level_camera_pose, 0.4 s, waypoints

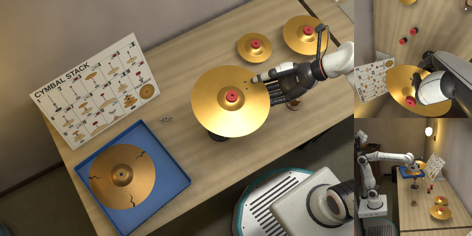R 232 993 497, -99 8 -14, 5 98 17, 0, tips 32 98 146, 30 111 180, 5 106 179, -18 102 173, -39 102 155. Camera 1335, 0 94 35, 100 0 0
R558748374401508486505598517000t500500500i500500500m500500500r500500500l500500500

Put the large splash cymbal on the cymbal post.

R558786374401506485503598518000t501514485i500487499m500493498r500497499
